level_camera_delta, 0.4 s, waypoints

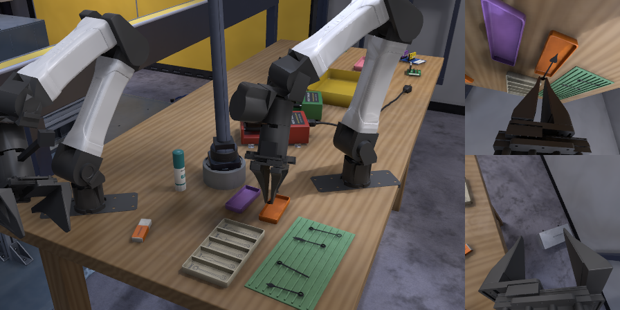R -297 435 577, 33 67 -66, -59 -40 -70, 75. L 72 514 776, -14 88 -45, 96 0 -29, 9. Camera 557, 0 47 88, 100 1 0

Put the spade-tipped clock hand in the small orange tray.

L500508498500500500499
